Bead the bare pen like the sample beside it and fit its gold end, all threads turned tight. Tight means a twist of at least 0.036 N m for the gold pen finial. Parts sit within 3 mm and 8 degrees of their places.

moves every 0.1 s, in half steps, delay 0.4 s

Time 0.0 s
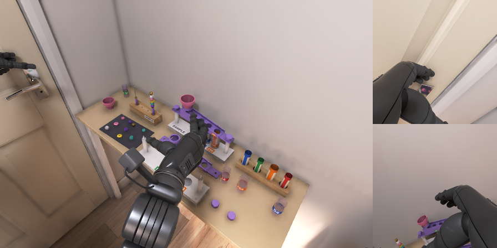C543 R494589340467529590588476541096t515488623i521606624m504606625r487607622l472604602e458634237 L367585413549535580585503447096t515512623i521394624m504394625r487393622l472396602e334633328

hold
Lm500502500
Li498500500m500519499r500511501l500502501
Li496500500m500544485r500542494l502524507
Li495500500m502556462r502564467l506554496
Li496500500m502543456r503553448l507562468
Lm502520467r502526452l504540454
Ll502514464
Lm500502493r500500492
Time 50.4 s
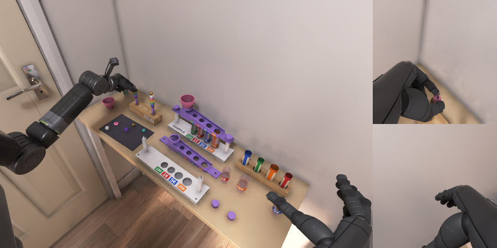C543 R554583298496529596596476511096t515488623i521606624m504606625r487607622l472604602e498619193 L445634451566569531542500409003t516466625i515440626m506456569r490459561l479460555e384621347

hold
L501496499
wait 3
L499498499t501497499i500502499
L496498499t499500500i500501500
L494498497t500501500i500499500
L493498496t500502500i500498500
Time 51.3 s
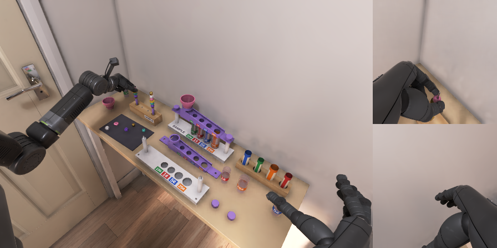C543 R554583298496529596596476511096t515488623i521606624m504606625r487607622l472604602e498619193 L445634451566569531542500409003t516466625i515440626m506456569r490459561l479460555e385621347

L490500493t500502500i500498500
L484500488t500503500i499497500
L475502479501502501500t500507500i499493500m500500502r500500502l500500502
L468506470
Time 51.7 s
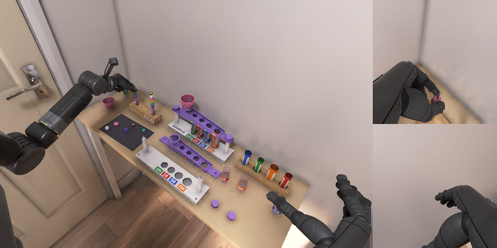C543 R554583298496529596596476511096t515488623i521606624m504606625r487607622l472604602e498619193 L444634450566568531542500409005t515467625i515439626m506456569r490459561l479460555e384621347

L458512457m500500502r500500503e450506460
L452520443m500500502l500500502
L446528432499502501500m500500502r500500502
L446536423m500500502r500500502
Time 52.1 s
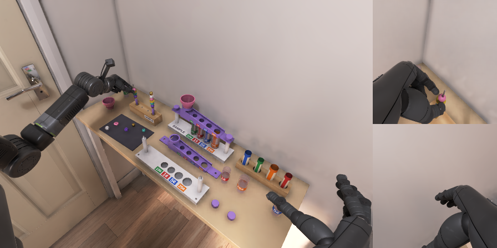C543 R554583298496529596596476511096t515488623i521606624m504606625r487607622l472604602e498619193 L440634447566569531542500409012t515472625i515435626m507456570r490459562l479460556e379622343

L447542422m500500502l500501501
L450548425500502500500r500501501
L457552435
L465550447499502501500l500500501
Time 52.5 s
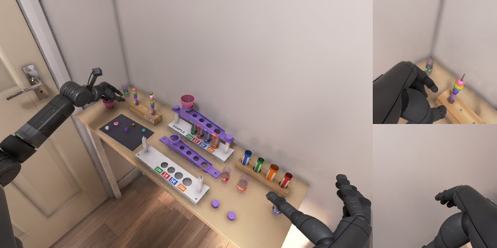C543 R553583298496529596596476511096t515488623i521606624m504606625r487607622l472604602e498619193 L430639435566569530541500409016t515475625i515431626m507456572r490459564l479460558e367624329

L475548462499502501500
L484540479500502503500
L493530493
L497518500
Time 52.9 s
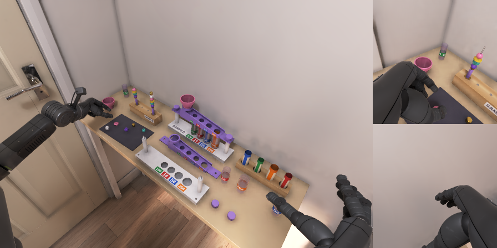C543 R553583298496529596596476511096t515488623i521606624m504606625r487607622l472604602e498619193 L419650419566569529540500408016t515475625i515431626m507457573r490460566l478461559e360623313

hold
L501502501
hold
hold
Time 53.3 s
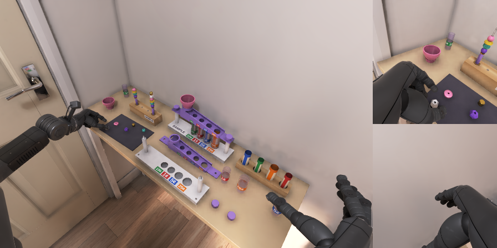C543 R553583298497529596596476511096t515488623i521606624m504606625r487607622l472604602e498619193 L416656416565570529539501408016t515475625i515431626m507457573r490460566l478461560e359623309

hold
hold
hold
L503500503
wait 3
L502506504
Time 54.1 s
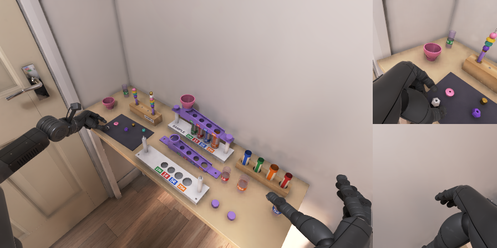C543 R553583298496529596596476511096t515488623i521606624m504606625r487607622l472604602e498619193 L416657416565570528539501408016t515475625i515431626m507457573r490460566l478461560e359623310

L502512507e493496513
L502518507497500500500e493498513
L500520506e499500507
L500518503e504502501
L501514501e503500500
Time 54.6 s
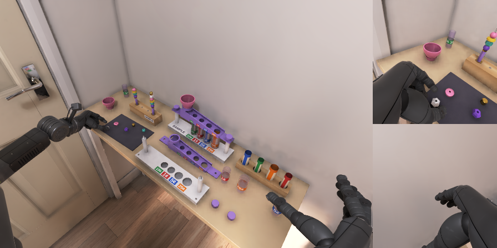C543 R553583298496529596596476511096t515488623i521606624m504606625r487607622l472604602e498619193 L416659417565570528539501408016t515475625i515431626m507457573r490460566l478461560e359623311

Le503502500
hold
hold
Li500501499
